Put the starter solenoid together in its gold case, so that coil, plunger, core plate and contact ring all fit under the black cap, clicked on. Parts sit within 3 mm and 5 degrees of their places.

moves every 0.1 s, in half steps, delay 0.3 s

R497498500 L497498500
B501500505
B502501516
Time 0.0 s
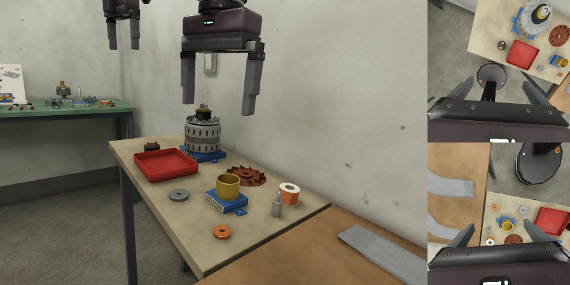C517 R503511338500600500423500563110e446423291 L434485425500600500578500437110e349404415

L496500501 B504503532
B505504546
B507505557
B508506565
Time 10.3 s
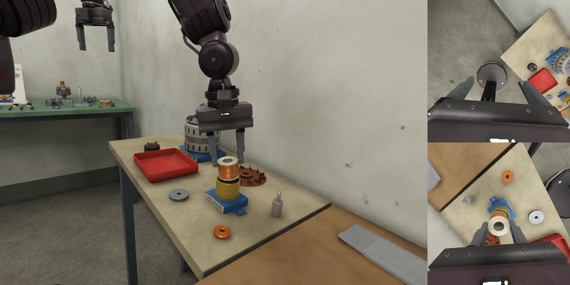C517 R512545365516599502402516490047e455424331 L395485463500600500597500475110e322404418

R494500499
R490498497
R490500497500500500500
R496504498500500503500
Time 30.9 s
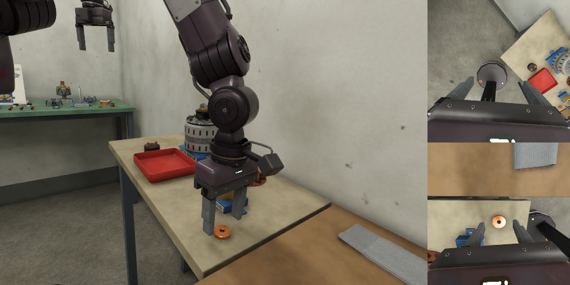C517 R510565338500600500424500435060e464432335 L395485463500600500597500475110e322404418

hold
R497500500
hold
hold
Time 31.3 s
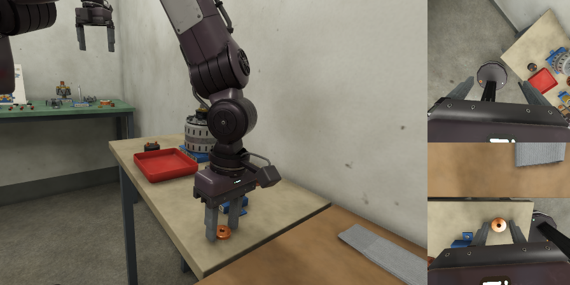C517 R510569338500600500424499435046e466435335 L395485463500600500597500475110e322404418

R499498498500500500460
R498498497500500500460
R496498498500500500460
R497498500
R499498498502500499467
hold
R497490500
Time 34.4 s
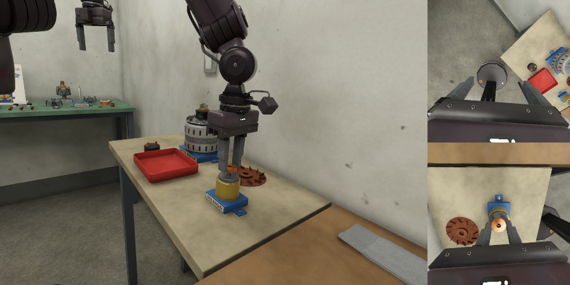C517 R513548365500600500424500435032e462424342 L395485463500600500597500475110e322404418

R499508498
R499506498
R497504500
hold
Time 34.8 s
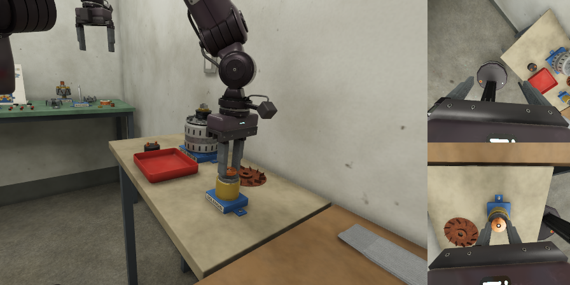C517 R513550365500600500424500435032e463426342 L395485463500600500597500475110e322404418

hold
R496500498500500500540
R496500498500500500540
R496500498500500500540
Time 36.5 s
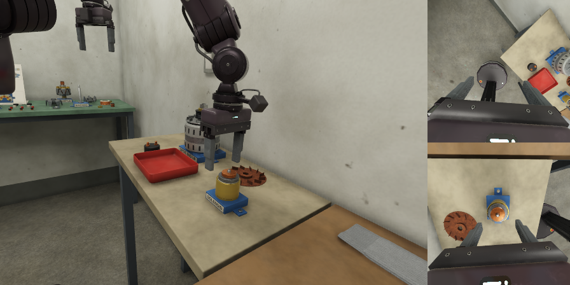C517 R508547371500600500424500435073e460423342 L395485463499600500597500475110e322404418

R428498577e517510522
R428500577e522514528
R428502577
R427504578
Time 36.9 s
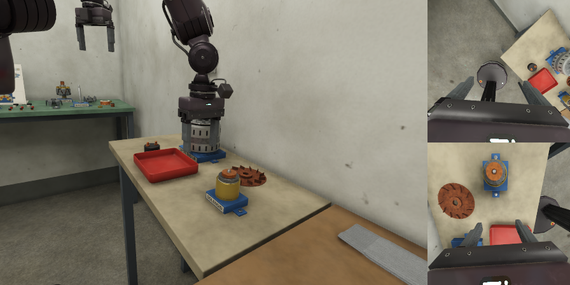C517 R493545388500600500424500435073e460422343 L395485463500600500597500475110e322404418

R427506578
R427508578e537538557
R428508577e530532570
R430510579e521526585
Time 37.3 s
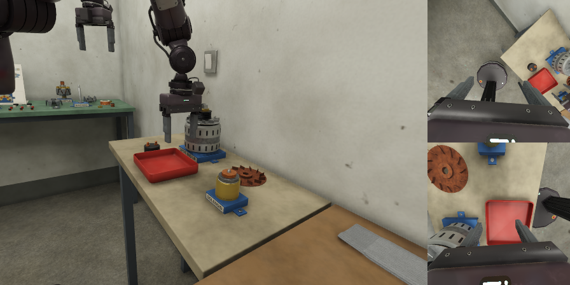C517 R478545406500600500424500435073e466427349 L395485463500600500597500475110e322405418

R430514579e507514596
R433520576e493506605
R441524564
R456526545
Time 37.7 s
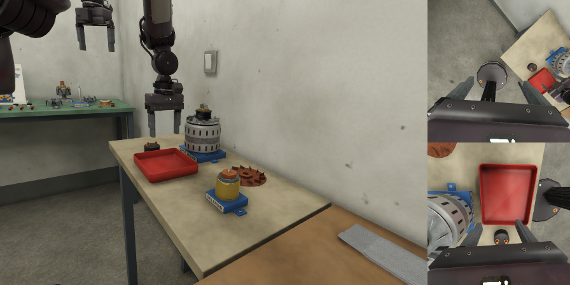C517 R463548424500600499424500435073e473434364 L395485463499600500597500475110e322404418

R473522524
R488514507
R496508501
hold
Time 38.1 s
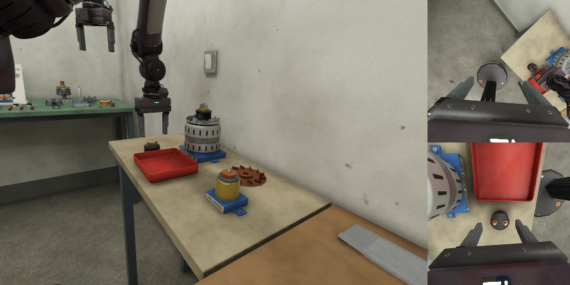C517 R451554438500600499424500435073e471435384 L395485463500600500597500476110e322404418

hold
hold
R496520498500500500494
R496540498
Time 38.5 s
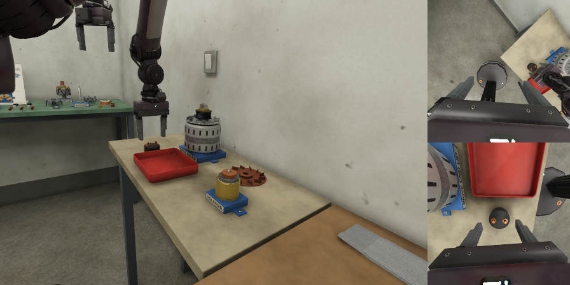C517 R449556439500600500424500435073e470436387 L395485462499600500597500475110e322404418

R496544498
R497536500
R497526500
R498516497
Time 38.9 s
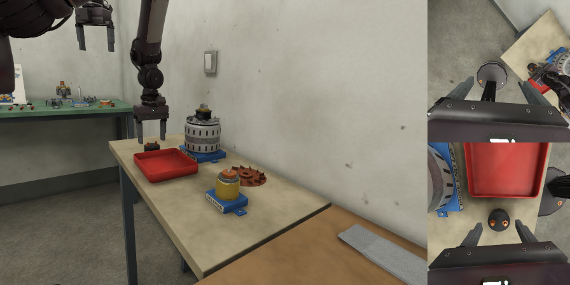C517 R449561439500600500424500435073e470438390 L395485463500600500597500475110e322404418

R498508497
hold
hold
hold
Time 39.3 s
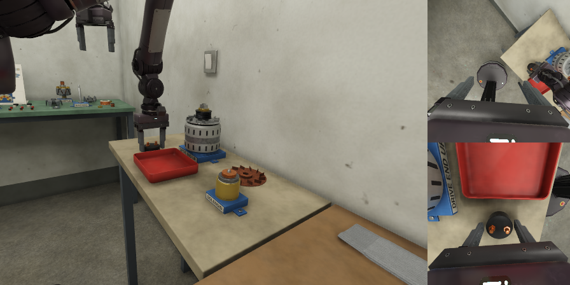C517 R449567439500600500424500435067e471442393 L395485463500600500597500475110e322404418

R499498498500500500460
R499498498500500500460
R496498498500500500460
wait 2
R499498498500500500460
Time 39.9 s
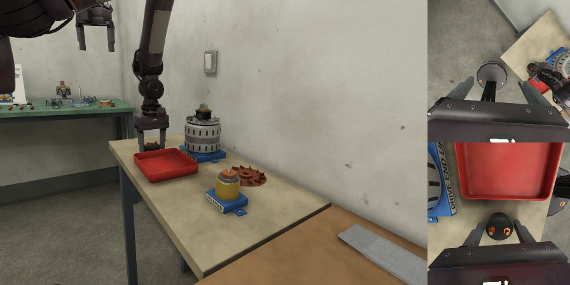C517 R449568439499600500424500435067e471442394 L395485463500600500597500475110e322404418

R499498498500500500490
R499498498502500499490
R499490498502502499490
R499480498500506500500
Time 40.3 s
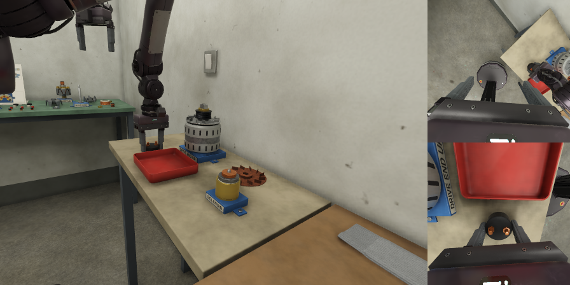C517 R449568439499600500424499435055e471442394 L395485463500600500597500475110e322404418

R502466496500514500500
R505454493500524500500
R512450486499530498500
R518450478499532498500
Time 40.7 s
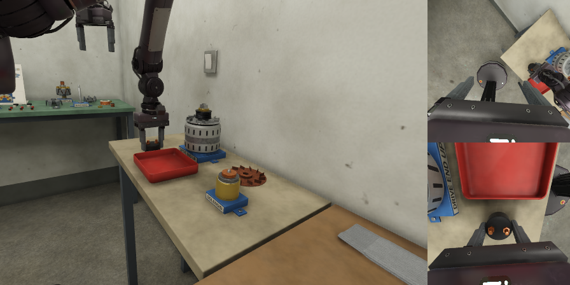C517 R449565439500600500422500437055e471441392 L395485463500600500597500475110e322404418

R526452469500534500500
R533454461500536500500
R538456455499536498500
R543458448497534500500e506506421
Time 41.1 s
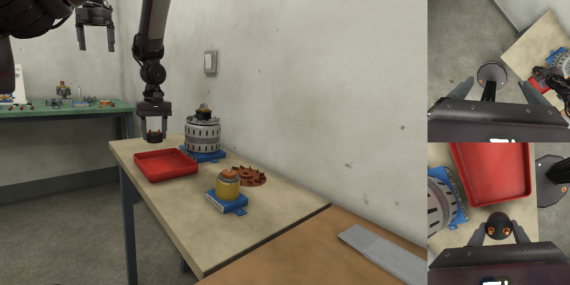C517 R453554436500600500410500457055e473438382 L395485463500600500597500475110e322404418

R548460442499534498500e501508418
R553464435496534495500e495500423
R558466428495536494500e482484435
R563470425495536494500e471468441
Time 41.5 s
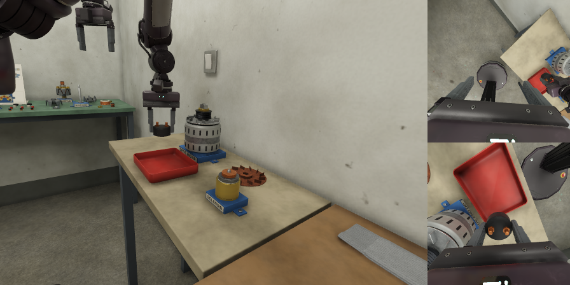C517 R462545425500600500402500483055e476440364 L395485463500600500597500475110e322404418

R563474422495534494500e465462449
R565480418495534494500e462464456
R565484418495534494500e465468462
R566488419497534492500
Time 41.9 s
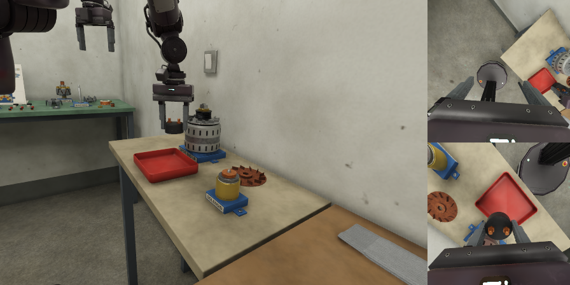C517 R476539410503600497401503510055e472436347 L395485463500600500597500475110e322404418

R563494422497536492500
R561498426497534492500
R560502427498534491500
R557508430498534491500
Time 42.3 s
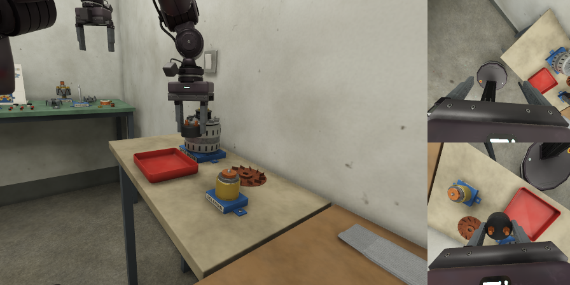C517 R490536392506600493407508536055e463429337 L395485463500600500597500475110e322405418

R550514435498534491500
R547518440498534491500
R538522452499528493500
R528526465501522494500
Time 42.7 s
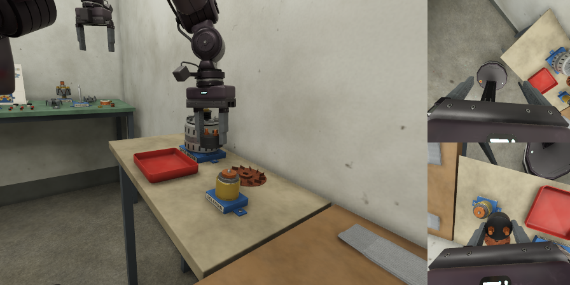C517 R504538376509599489420514559055e460428333 L395485463500600500597500475110e322405418

R517522479502514496500
R504514489
R498506497500502500500
hold
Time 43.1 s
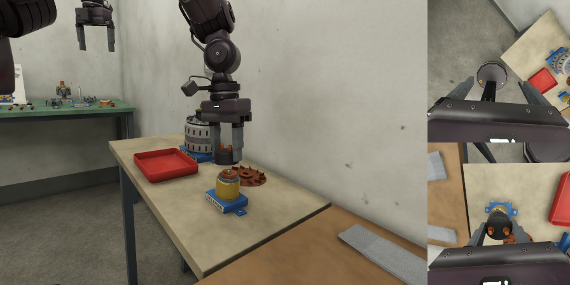C517 R512544366511599487434517573055e461430332 L395485463500600500597500475110e322405418

hold
hold
R499500498
R499502498
hold
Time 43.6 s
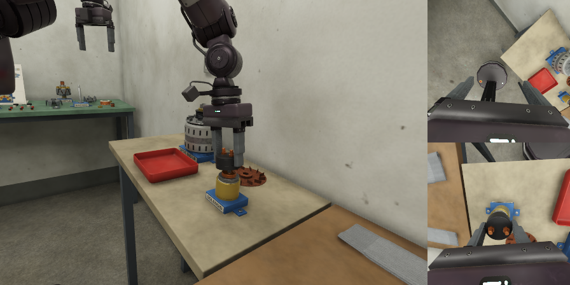C517 R512545366511599487436517575055e462431332 L395485463500600500597500475110e322405418

R499500498
hold
hold
hold
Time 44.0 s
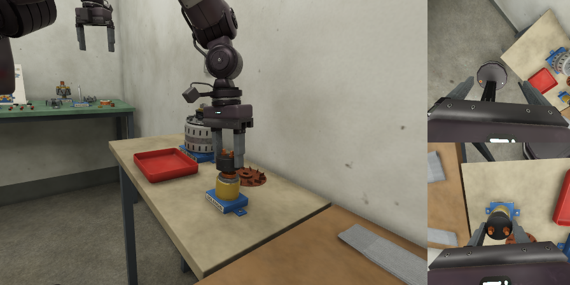C517 R513546366511599487436517575055e463432332 L395485463500600500597500475110e322405418

R499496498502500499500
R497498500
R496500498
R496504498
R499508498
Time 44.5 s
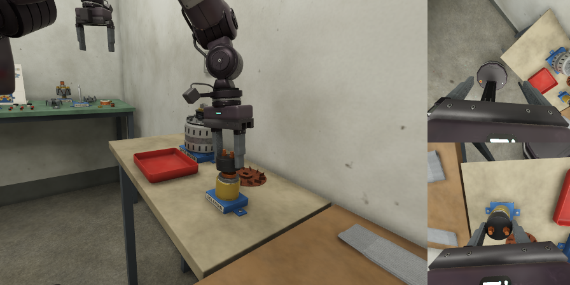C517 R513546366511599487436517575055e462432332 L395485463500600500597500475110e322405418

R499510498
R497508500
R497508500
R499506496
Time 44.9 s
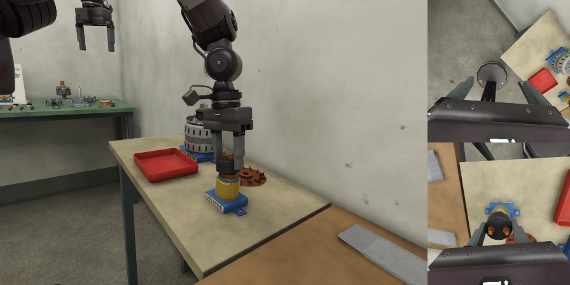C517 R513548366511599487436517575055e463432332 L395485463500600500597500475110e322405418

R502500493
R502500493504500502500
R501504494509500508500
R499506496513500510500
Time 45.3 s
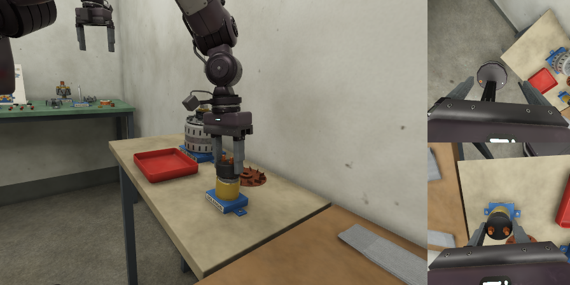C517 R513550366511599487436517575055e464434333 L395485463500600500597500475110e322405418

R498506497514500512500
R497504500513500510500
R497502500508500507500
R497502500
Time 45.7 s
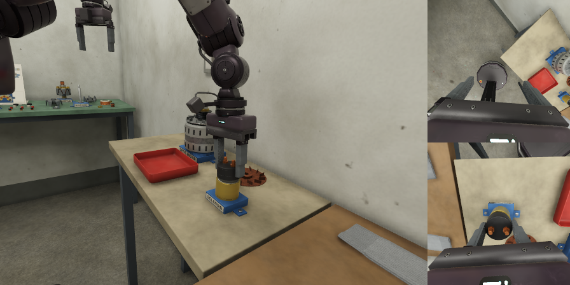C517 R513551365506600494435508576055e464434331 L395485463500600500597500476110e322405418

hold
hold
hold
R498504497
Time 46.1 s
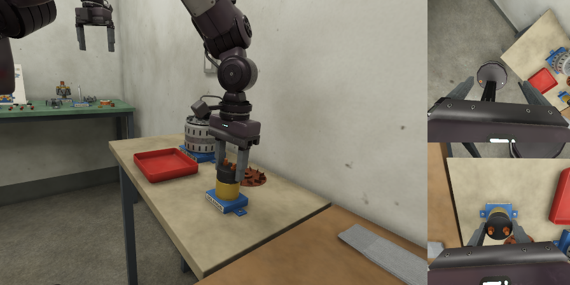C517 R513552365500600500435500576055e464435330 L395485463500600500597500475110e322405418

R498510497
R498514497
R498518497
R499520498
R499522498
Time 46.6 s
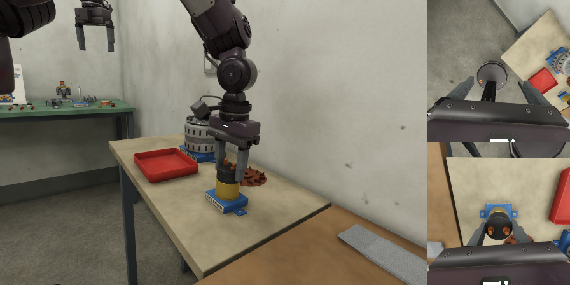C517 R513552365500600500435500576055e464436330 L395485463500600500597500475110e322405418

hold
hold
R499514498
R499508498
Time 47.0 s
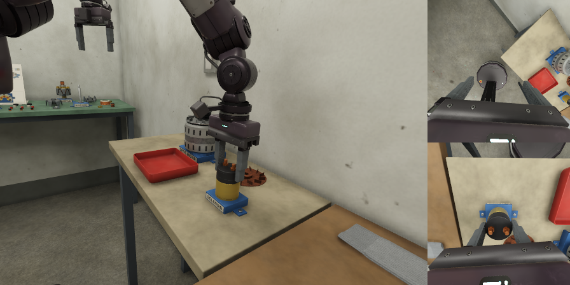C517 R513552365500600501435500576055e464436330 L394485463500600500597500475110e322405418

R499502498
R499496498
R499494498
hold
hold
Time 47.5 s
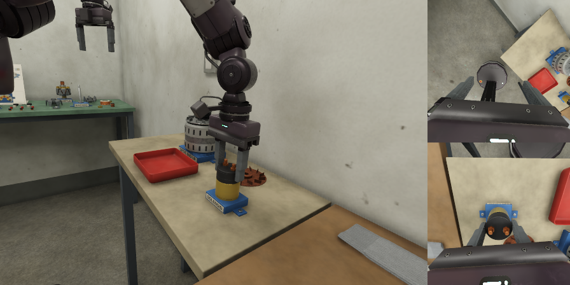C517 R513552365500600501435500576055e464436330 L395485463499600500597500475110e322405418

R496496498
hold
hold
hold
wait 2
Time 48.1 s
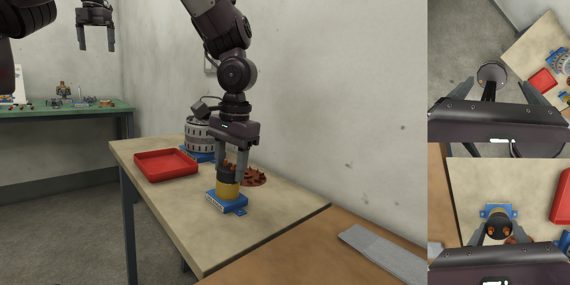C517 R513552365500600501435500576055e463435330 L395485463499600500597500475110e322405418

hold
hold
R496498498500500500523
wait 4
R499498498
R499494498
R499482498
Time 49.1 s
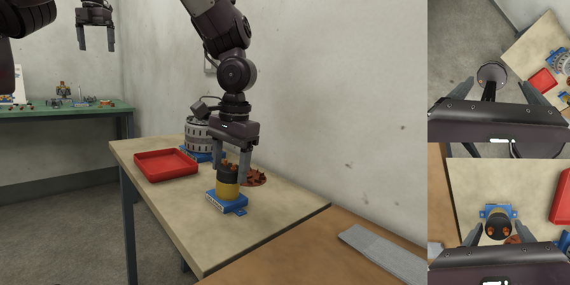C517 R513552365500600501435500576071e463435330 L395485463500600500597500475110e322405418

R499464498
R496438498
R492418499
R484408500
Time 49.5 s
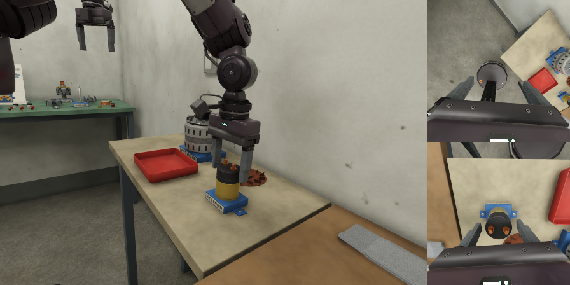C517 R513551365500600500435500576078e463435329 L395485463499600500597500475110e322405418

R479410499
R475432497e468480485
R475456497e481500479
R483476498500500500500e494508482
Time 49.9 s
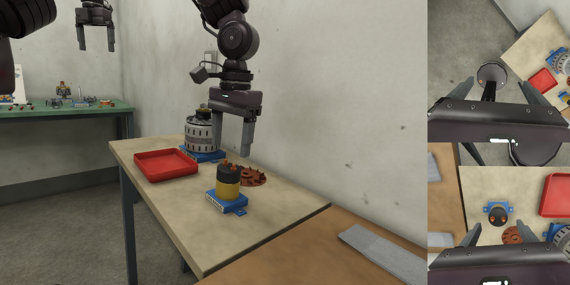C517 R512534365500600500435500576078e455427327 L395485463500600500597500475110e322405418

R489488499e501510489
hold
hold
hold
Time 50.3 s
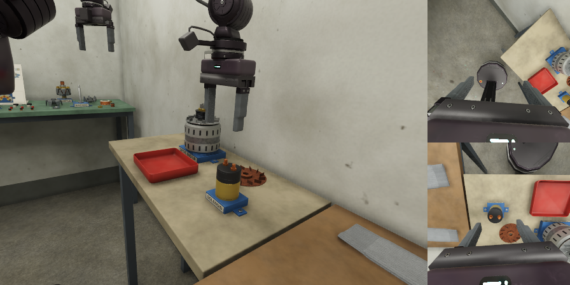C517 R507523365501600500435500576078e449425323 L395485463500600500597500476110e322405418

hold
hold
hold
hold
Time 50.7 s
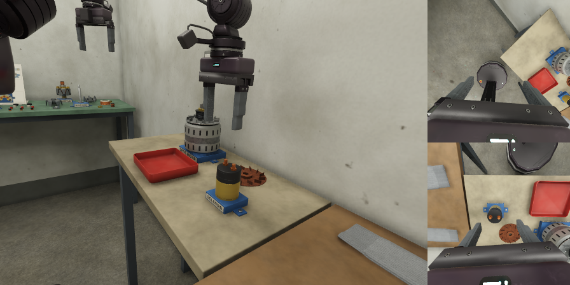C517 R507523365500600500435500576078e449426322 L395485463499600500597500475110e322405418

hold
hold
hold
hold
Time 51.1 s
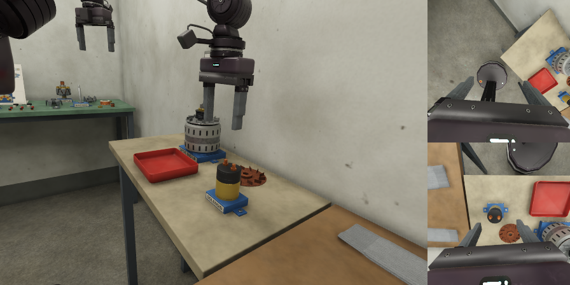C517 R507523365500600500435500576078e449426322 L395485463500600500597500475110e322404418

hold
hold
hold
hold
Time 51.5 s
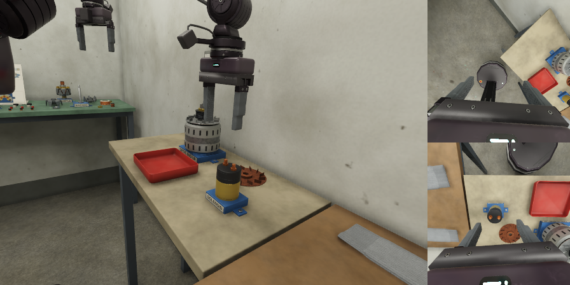C517 R507523365500600500435500576078e449426322 L395485463500600500597500475110e322404418

done
